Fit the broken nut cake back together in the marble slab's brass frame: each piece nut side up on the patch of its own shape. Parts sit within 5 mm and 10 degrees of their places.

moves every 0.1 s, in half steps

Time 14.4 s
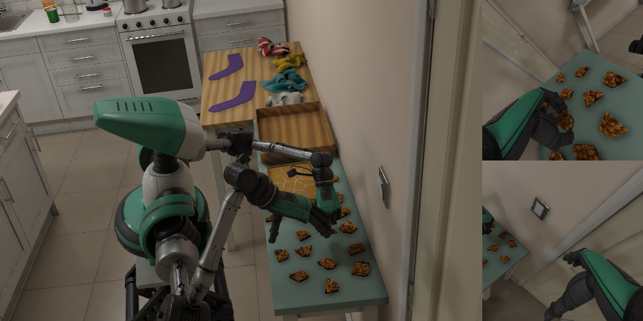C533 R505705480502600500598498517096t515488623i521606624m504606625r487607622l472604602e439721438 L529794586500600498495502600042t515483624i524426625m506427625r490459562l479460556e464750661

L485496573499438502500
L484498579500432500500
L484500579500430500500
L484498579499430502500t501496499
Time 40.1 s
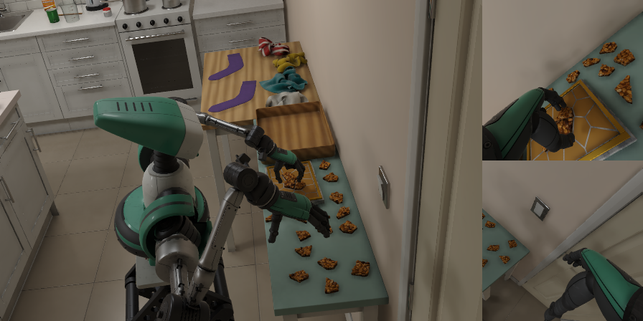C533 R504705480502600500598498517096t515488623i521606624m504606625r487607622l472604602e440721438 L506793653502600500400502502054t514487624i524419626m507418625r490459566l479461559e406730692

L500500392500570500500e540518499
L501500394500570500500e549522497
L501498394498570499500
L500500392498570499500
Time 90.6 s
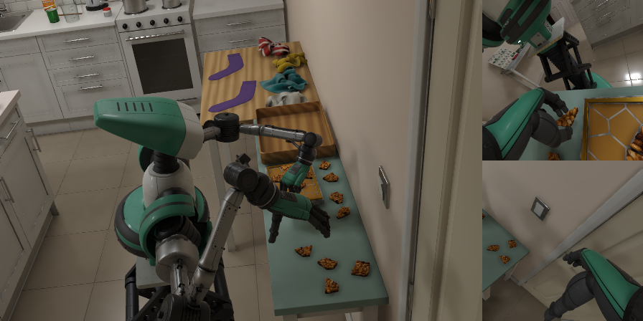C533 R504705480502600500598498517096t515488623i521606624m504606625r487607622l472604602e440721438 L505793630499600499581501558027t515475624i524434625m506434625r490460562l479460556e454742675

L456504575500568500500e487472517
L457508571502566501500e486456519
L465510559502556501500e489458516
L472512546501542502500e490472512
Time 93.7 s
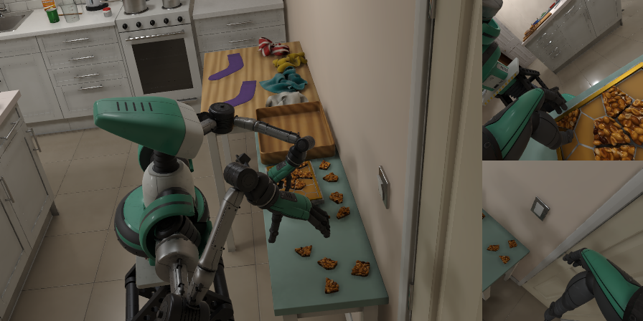C533 R504705480502600500598498517096t515488623i521606624m504606625r487607622l472604602e439721438 L496797646498600500600502510040t514481624i524426625m506426625r490460566l479461560e450734680

L504470487500490500500t501502500i500497500m500497500
L514478466500474500500t501508500i500492500m500492500
L522486444500458500500t500510500i500490500m500490500
L530494423499442502500t500508500e521504483
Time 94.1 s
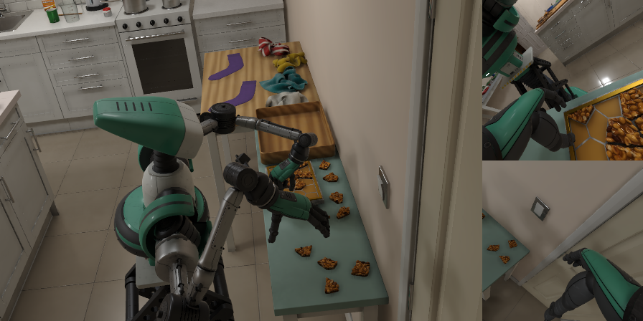C533 R504705480502600500598498517096t515488623i521606624m504606625r487607622l472604602e439721438 L499793638498600500595502531056t515489625i524418626m506418625r490460566l479461560e451734678

L534498410499432502500e521504483
L539498401498426499500e519506485
L539498399498424499500e514508487
L539498399498424499500e509508490
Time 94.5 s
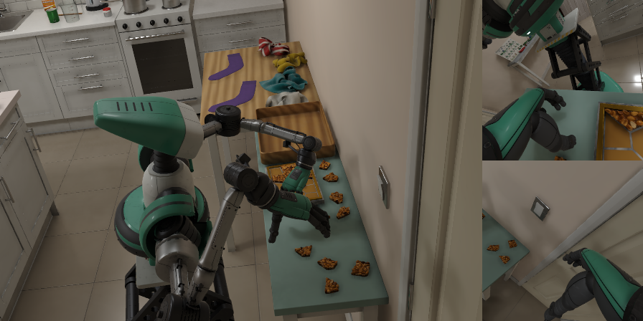C533 R504705480502600500598498517096t515488623i521606624m504606625r487607622l472604602e439721438 L507793617498600499566502575060t515491624i524416625m506416625r490460566l479461560e456735675

L539500399498424499500e509508492
L539500399498424499500e509504492
L539498399498424499500
L539498399499424498500
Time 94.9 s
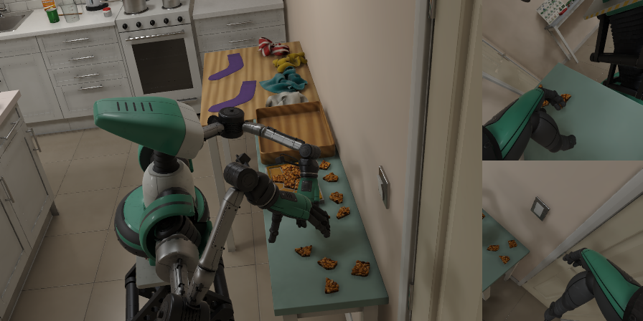C533 R505705480502600500598498517096t515488623i521606624m504606625r487607622l472604602e439721438 L515793596499600499517501598060t515491624i524416625m506416625r490460566l479461560e459736672

L537500398499422498500
L537500398499422498500e528478475
L537502398499424498500
L536512402499428498500
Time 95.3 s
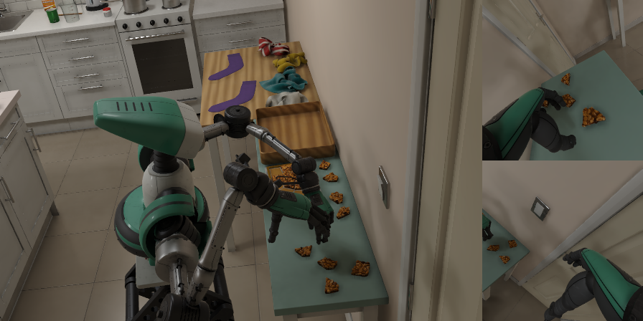C533 R504705480502600500598498517096t515488623i521606624m504606625r487607622l472604602e439721438 L522793578500600499469500595060t515491624i524416625m506416625r490460566l479461560e465732666

L533520407498432499500
L528524423499444498500
L521526440499458498500
L514524465499474498500
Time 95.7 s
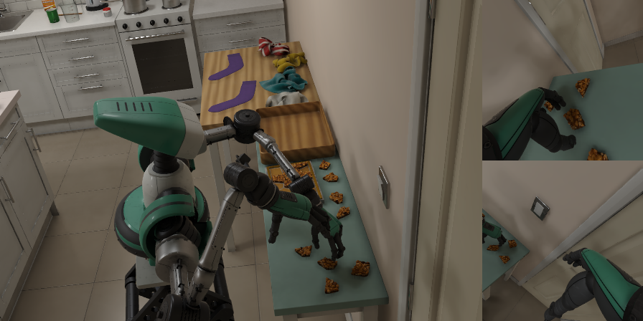C533 R504705480502600500598498517096t515488623i521606624m504606625r487607622l472604602e439721438 L529799560500600499432501573060t515491624i524416625m506416625r490460566l479461560e473731654

L507516483501486498500
L504508495501494498500
hold
hold
hold
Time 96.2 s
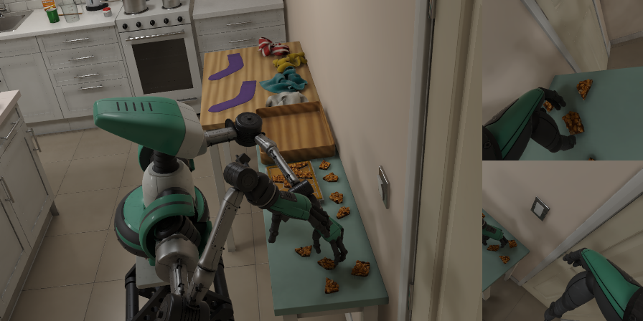C533 R504705480502600500598498517096t515488623i521606624m504606625r487607622l472604602e439721438 L529800559501600499429502570060t515491624i524416625m506416625r490460566l479461560e474733651

hold
L499508502
L499516502
L500522500e501504496
L499522498t500496500i500503500m500503500
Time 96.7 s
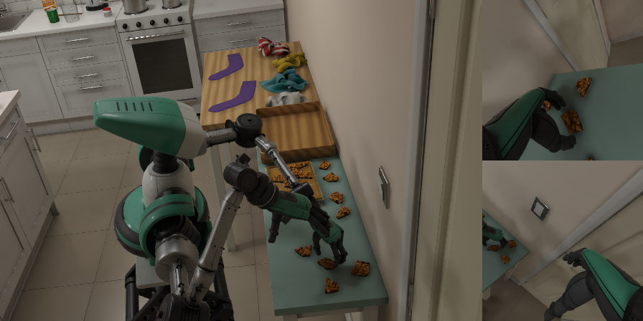C533 R504705480502600500598498517096t515488623i521606624m504606625r487607622l472604602e439721438 L529803559501600499429502570060t515491624i524416625m506416625r490460566l479461560e475734651

L498518499t500494500i500505500m500505500
L498514499i500505500m500505500
Lt500496500i500505500m500505500
L500502500t500496500i500505500m500505500
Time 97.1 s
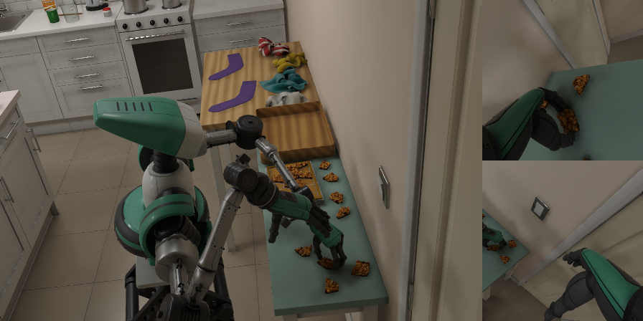C533 R504705480502600500598498517096t515488623i521606624m504606625r487607622l472604602e439721438 L529806559501600499429502570051t515486625i524420625m506420625r490460566l479461560e475735650

Li500501500m500505500
Lt500501500m500505500
Lt500499500i500501500m500501500
Lt500496499i500503499m500501499r500500499l500500499
